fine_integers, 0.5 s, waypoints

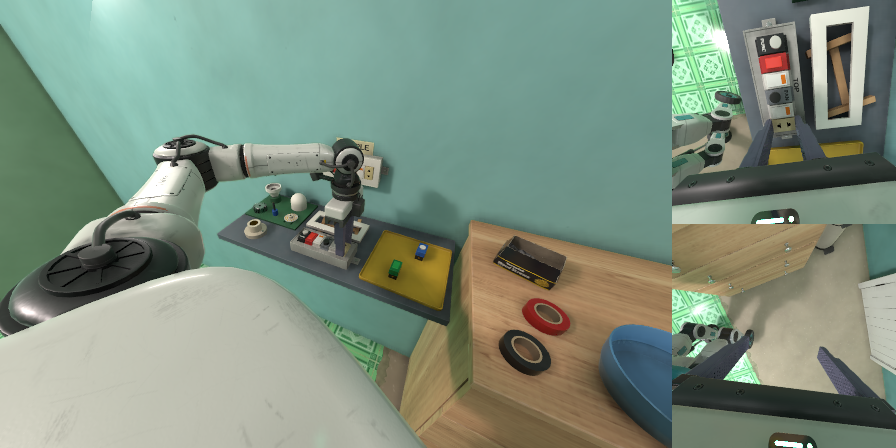R 307 -523 1064, 0 0 -100, 0 -100 0, 128. L 414 424 906, 0 0 -100, 88 47 0, 39. Base. Head 53 38. Camera 121 69 1343, 47 63 -61, 80 -60 0
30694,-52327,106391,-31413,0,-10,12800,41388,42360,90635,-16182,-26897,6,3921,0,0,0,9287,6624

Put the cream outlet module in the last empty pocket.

30728,-52300,106381,-31416,-1,-1,12800,41443,42438,90635,-16179,-26890,21,5421,-10,3,2,9271,6626
